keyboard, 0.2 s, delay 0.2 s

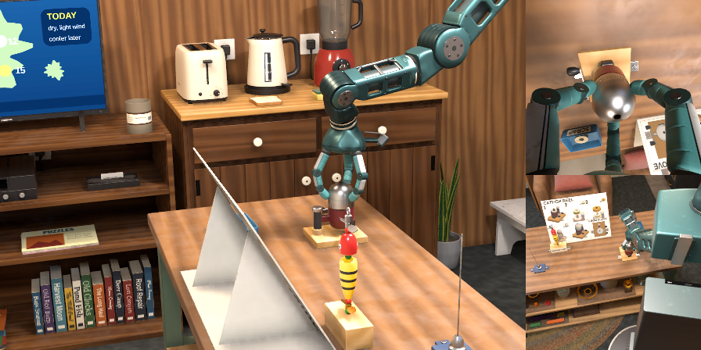R 159 590 1807, -6 98 -16, -32 -17 -93, 52, tips 0 -34 152, 29 17 152, -31 18 152. Base. Camera 697, -1 29 96, 100 3 0

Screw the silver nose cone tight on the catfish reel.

> d1 e24 x14
